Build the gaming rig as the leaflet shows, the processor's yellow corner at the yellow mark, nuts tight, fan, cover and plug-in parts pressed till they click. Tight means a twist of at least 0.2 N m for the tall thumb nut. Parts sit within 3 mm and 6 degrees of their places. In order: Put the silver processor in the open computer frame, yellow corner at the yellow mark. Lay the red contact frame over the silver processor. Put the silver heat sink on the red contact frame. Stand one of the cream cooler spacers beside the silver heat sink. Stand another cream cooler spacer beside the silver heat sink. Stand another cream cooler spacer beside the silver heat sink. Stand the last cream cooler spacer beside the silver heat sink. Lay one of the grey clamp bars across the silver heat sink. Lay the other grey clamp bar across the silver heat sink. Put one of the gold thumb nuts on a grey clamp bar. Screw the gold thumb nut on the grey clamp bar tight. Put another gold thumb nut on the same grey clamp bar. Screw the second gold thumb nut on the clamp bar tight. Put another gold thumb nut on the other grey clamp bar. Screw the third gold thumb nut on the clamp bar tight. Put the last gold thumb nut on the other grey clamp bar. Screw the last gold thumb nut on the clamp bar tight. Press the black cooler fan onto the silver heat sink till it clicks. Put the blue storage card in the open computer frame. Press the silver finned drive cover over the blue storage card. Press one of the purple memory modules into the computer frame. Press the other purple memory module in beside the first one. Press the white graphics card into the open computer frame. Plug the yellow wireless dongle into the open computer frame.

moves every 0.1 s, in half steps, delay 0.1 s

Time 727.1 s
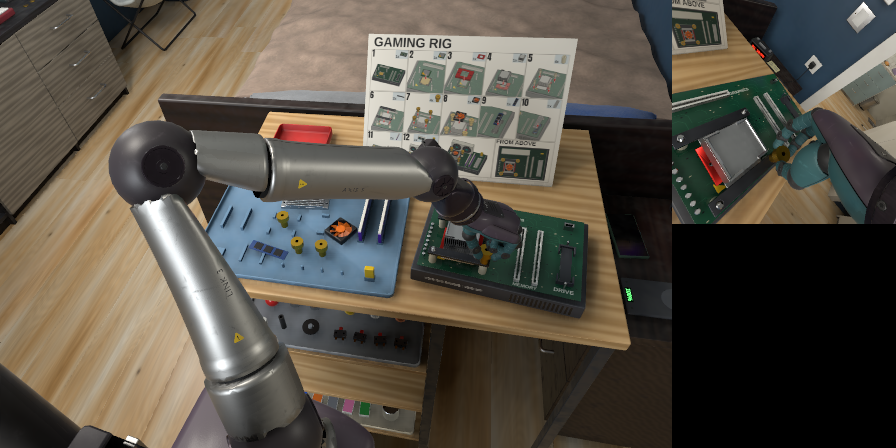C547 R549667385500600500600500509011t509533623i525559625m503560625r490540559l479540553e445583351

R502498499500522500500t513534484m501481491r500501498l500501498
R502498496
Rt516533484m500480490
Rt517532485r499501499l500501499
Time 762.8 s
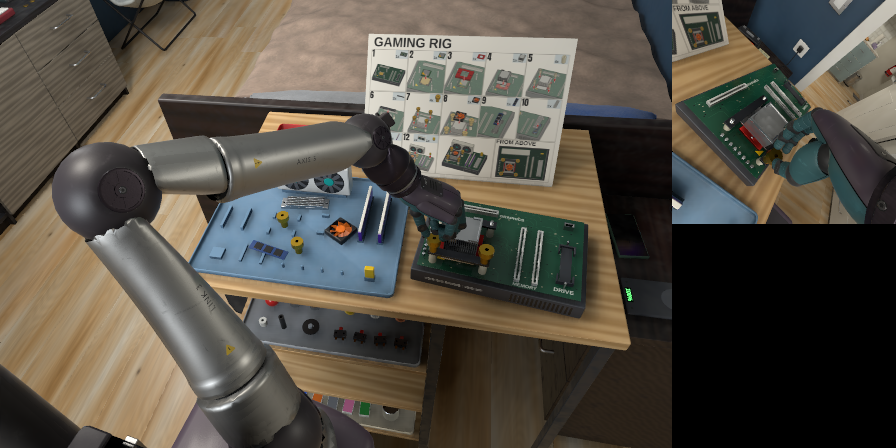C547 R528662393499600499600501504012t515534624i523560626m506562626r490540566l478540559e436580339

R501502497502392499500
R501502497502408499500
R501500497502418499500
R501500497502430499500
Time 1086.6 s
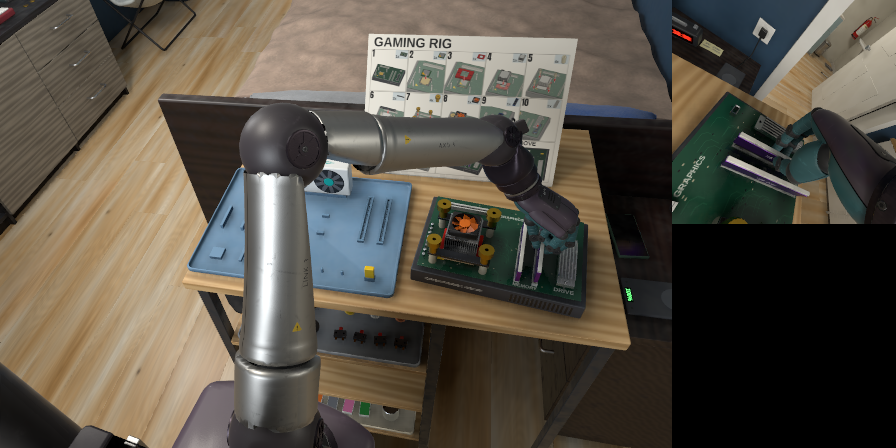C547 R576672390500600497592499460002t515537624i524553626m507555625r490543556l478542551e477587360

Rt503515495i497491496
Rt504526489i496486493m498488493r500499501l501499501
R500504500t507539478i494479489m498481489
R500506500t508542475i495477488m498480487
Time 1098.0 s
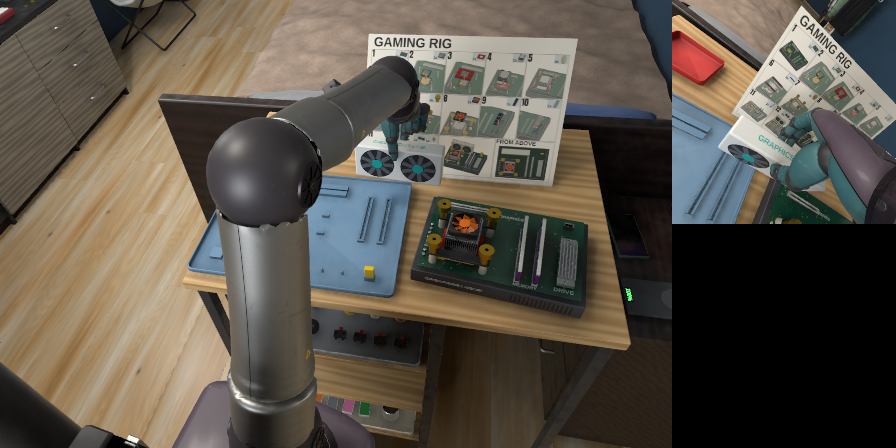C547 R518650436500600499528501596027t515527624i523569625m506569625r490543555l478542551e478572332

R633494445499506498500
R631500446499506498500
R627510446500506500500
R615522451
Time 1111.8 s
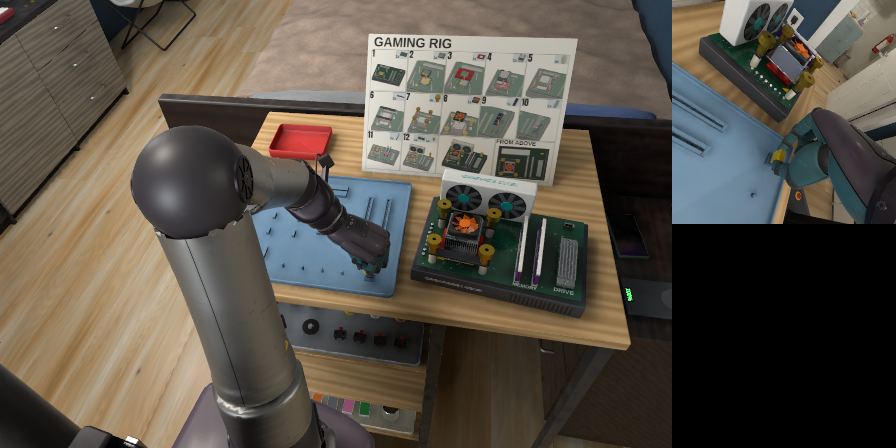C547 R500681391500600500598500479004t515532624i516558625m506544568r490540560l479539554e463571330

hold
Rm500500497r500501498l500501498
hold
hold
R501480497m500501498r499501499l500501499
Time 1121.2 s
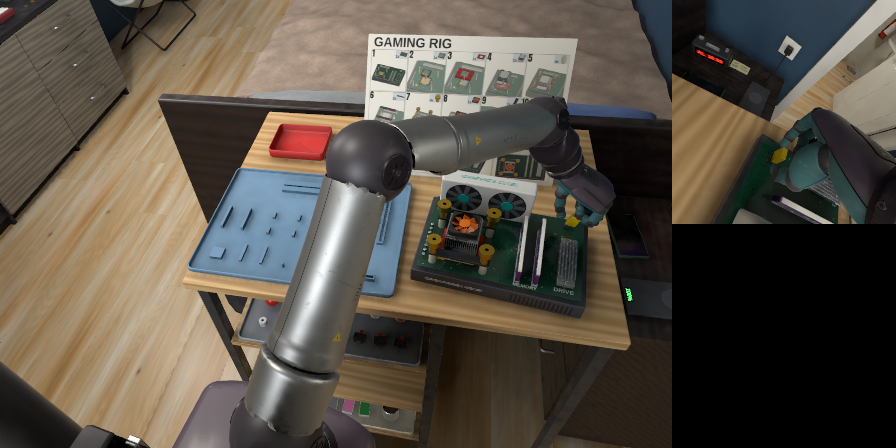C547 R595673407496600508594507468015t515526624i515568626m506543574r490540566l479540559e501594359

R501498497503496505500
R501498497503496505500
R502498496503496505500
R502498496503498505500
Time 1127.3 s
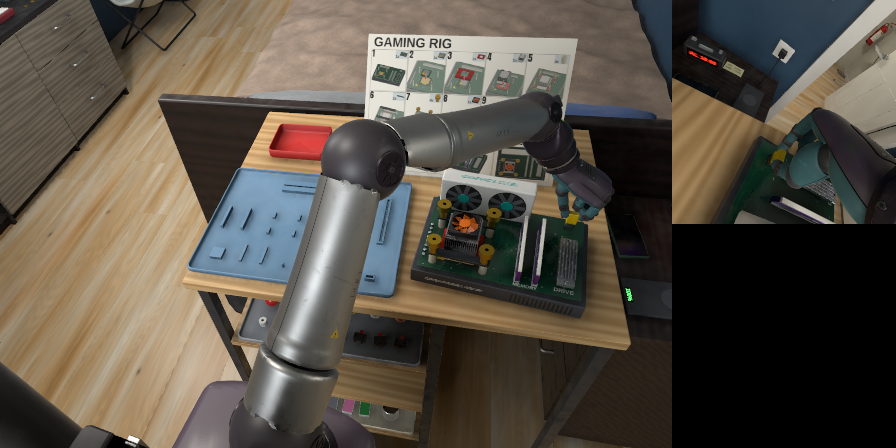C547 R595672407500600502594501466005t515532624i516559626m507545563r490542556l478542551e499595362

R499504498t504531487i506469485r500501500
R499504498500502500500t505532486i507468484
R499508498t505533485i507468483
R499512498
R499516498
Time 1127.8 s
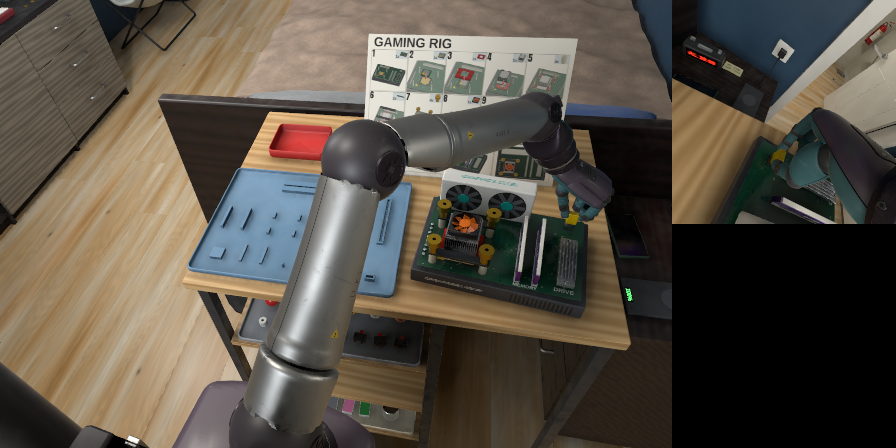C547 R595672407500600502594501465004t515532624i516559626m507545563r490543556l478542551e499595362

R498520497501500502500
R498522497
R498524497
R499524498
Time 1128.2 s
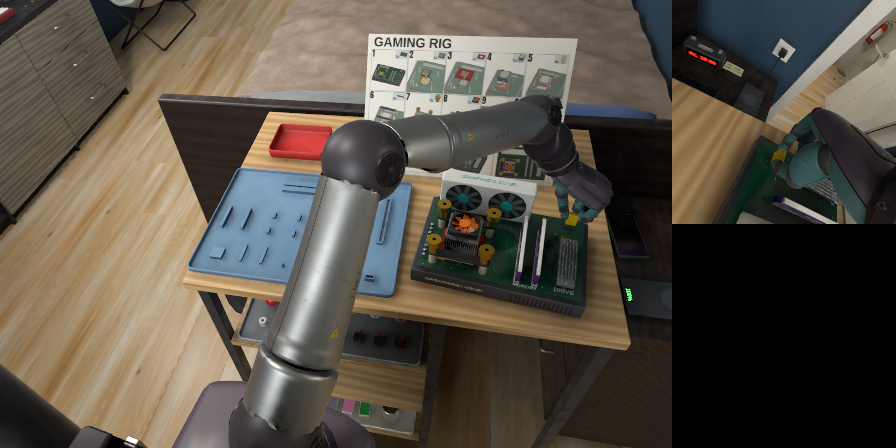C547 R595673407500600503594501465004t515532624i516559626m507545563r490543556l478542551e500595362

hold
hold
hold
R498520497
R498522497
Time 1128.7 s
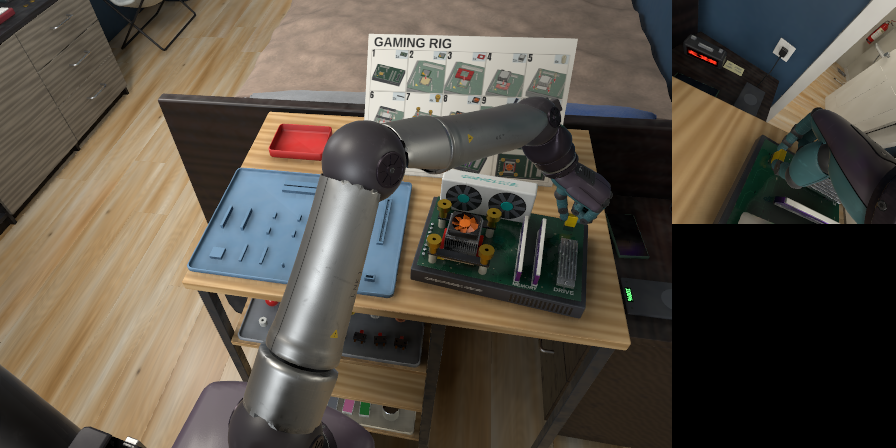C547 R595674407500600503594501465004t515532624i516558625m507545563r490543556l478542551e500596362

hold
R499522498
hold
hold
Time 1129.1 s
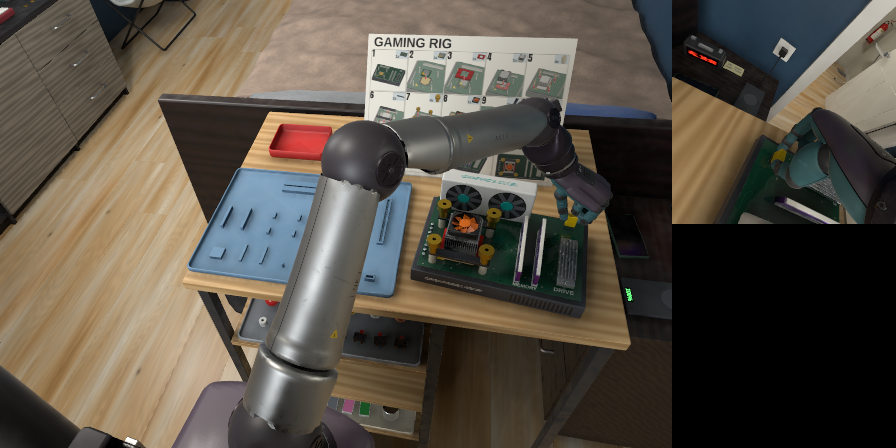C547 R595674407500600504594501465005t515532624i516558625m507545563r490543556l478542551e500596363

R498514497t504531487i506470485
R498506497t503528489i505473487
R498500497t503526490i505475488
R499494498t502524491i504476489
R499494498t503523492i504477490
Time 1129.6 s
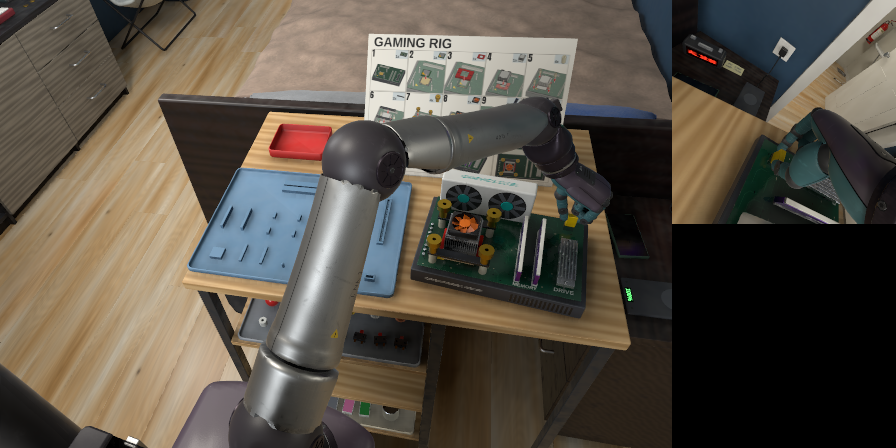C547 R595674407500600503594501465005t515532624i516558625m507545563r490543556l478542551e500596362

Rt503522492i504478491
hold
Rt503522492i504479491
hold
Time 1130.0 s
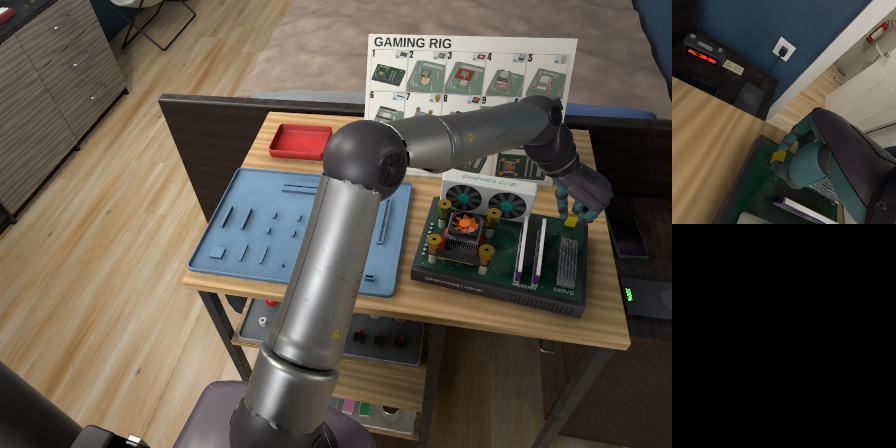C547 R595674407499600503594502465005t515531624i516558626m507545563r490543556l478542551e500596362

Rt502521493
Rt501511497i502489496
R499496498t500500499i499500500
Rt500498500i499502500
R499496498t500496500i499504500
Rt500493500i499509499m500500502r500499502l500499501
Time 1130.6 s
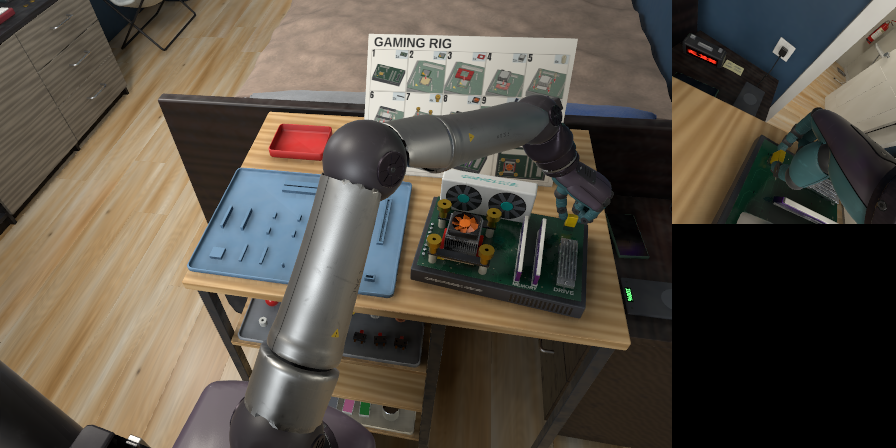C547 R595673407499600503594502465008t515529624i515560626m507545563r490543556l478542551e500595362

R499498498m500497504r500497503l501497503
Rt501498500m500500505r500498506l501498505
Rt500501500i500501500m500500504r500499504l500499503
R499494498t500502500m499500507r500500503l500500502
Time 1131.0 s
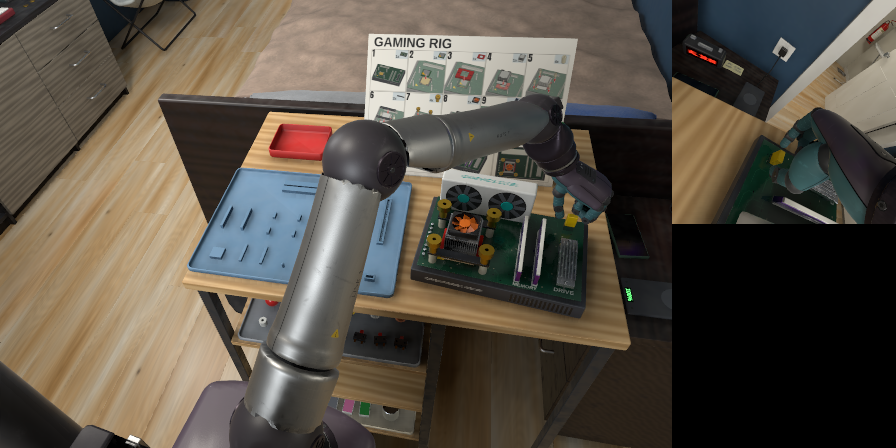C547 R595673407499600503594502465018t515523624i515569625m507543566r490540559l479539554e500595362

R499484498r500500502l500500502
R499476498r500500502
R499472498r500500502
R499478498m500501501r500500502l500500502
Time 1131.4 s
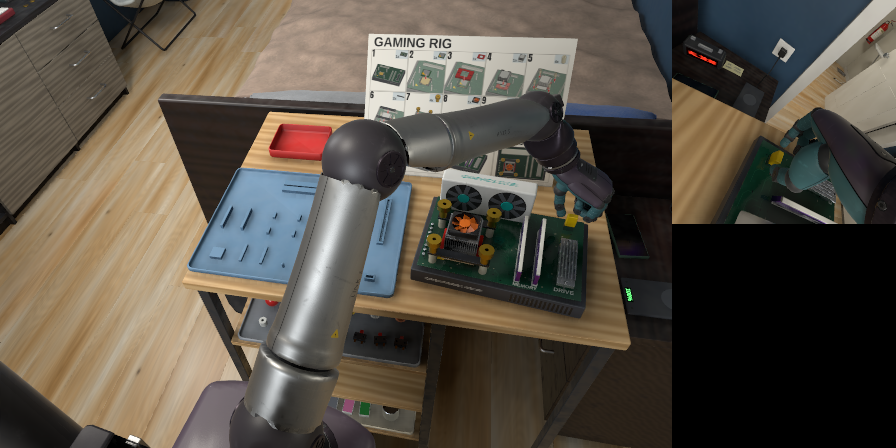C547 R595671407499600503594502465016t515525624i515569625m506543573r490540563l478539557e499595362

R499486498r500500502
Rr500500502
Rm500500501l501500501
hold
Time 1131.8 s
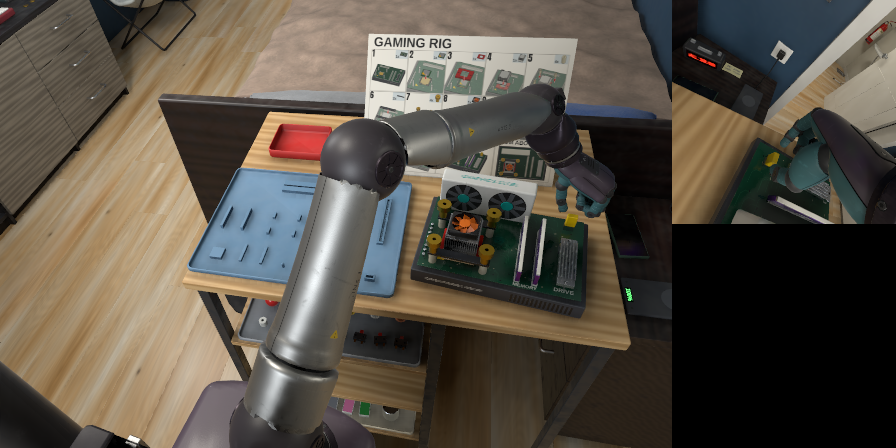C547 R595669407499600503594502465016t515525624i515569625m506543574r490540566l479539559e499594361

hold
R498480497t500487500i500513500
R496460493500496500500t500479500i500521500
R487428482499488498500i500518500
R476412468499480498500
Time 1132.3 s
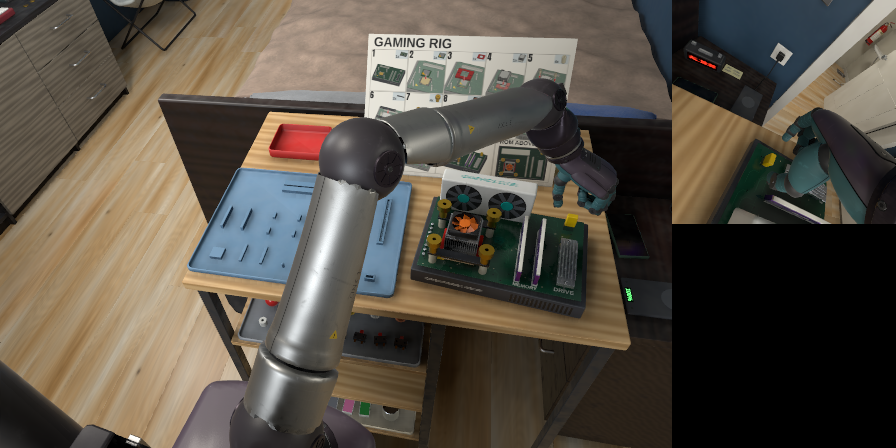C547 R594665407499600503594502466038t515511625i515584625m506543574r490540566l479539559e499593360

R464406452499470498500
R455416441497462499500
R450434434497456499500
R449448432497454499500
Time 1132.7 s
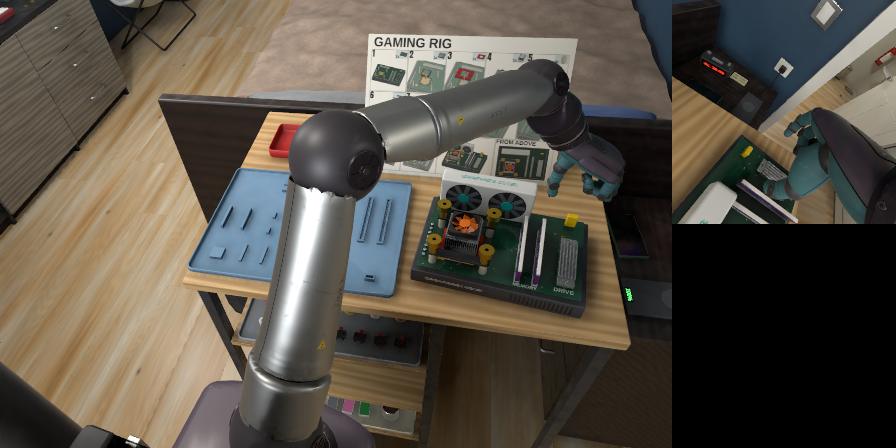C547 R589650399500600502599500483047t515504624i515589625m506543574r490540566l479539559e492583350

R450464434497454499500
R453474438497458499500
R459486448497466499500
R469496460500474500500
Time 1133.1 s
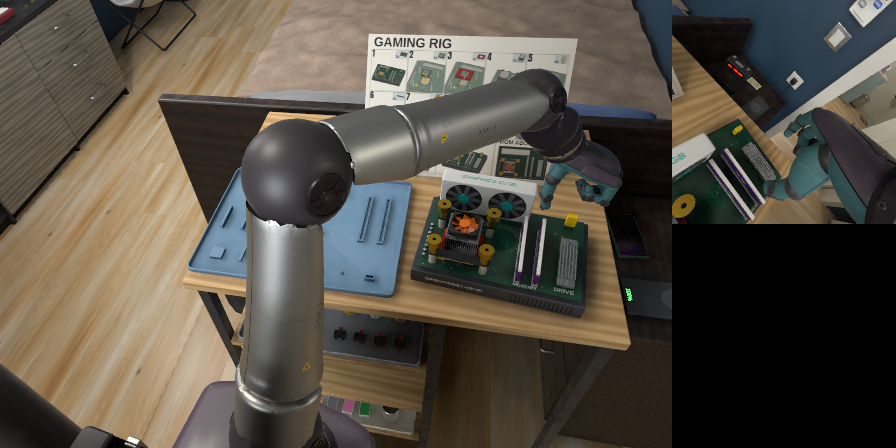C547 R580644389500600500600500509047t515504624i515589625m506543574r490540566l479539559e485573333

R483500475500484500500
hold
hold
hold
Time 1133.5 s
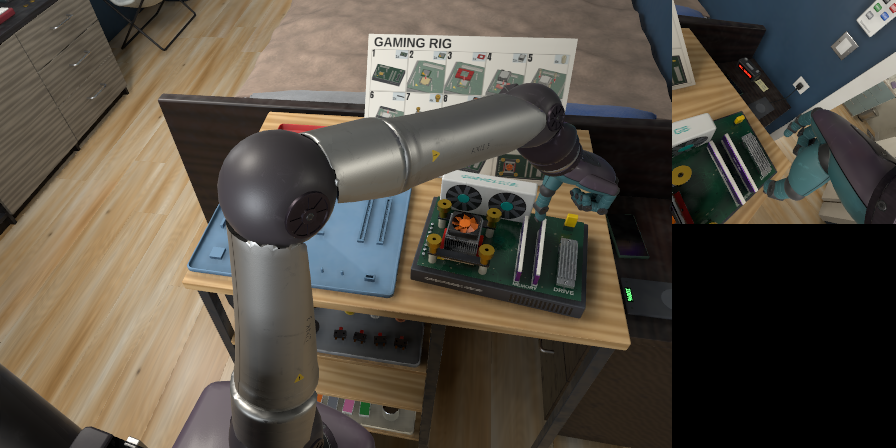C547 R578644385500600500598500518047t515504624i515589625m506543574r490540566l479539559e481571326

hold
hold
hold
hold
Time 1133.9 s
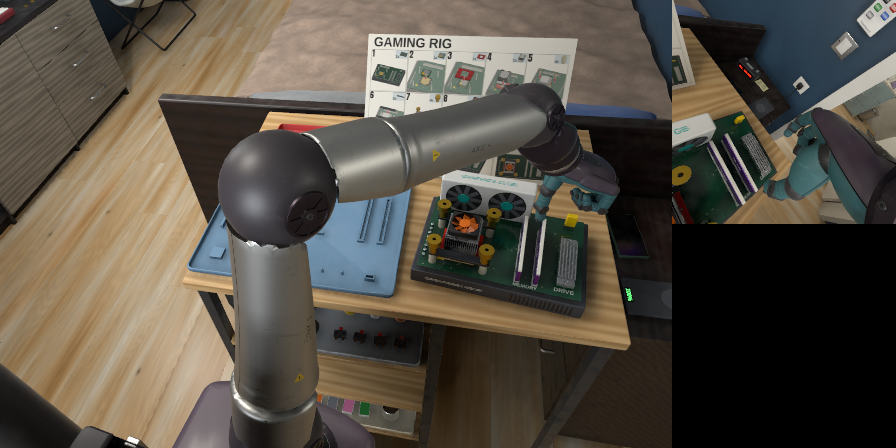C547 R578644385500600500598500518047t515504624i515589625m506543574r490540566l479539559e481571326

hold
hold
hold
hold
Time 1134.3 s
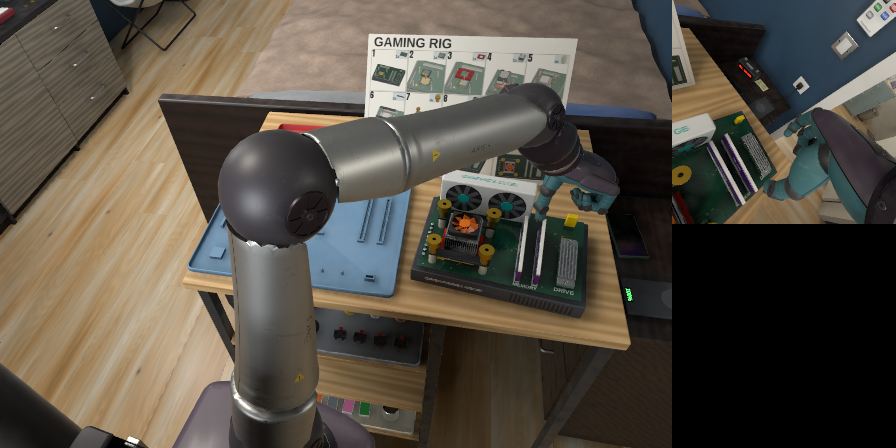C547 R578644385500600500598500518047t515504624i515589625m506543574r490540566l479539559e481571326

done
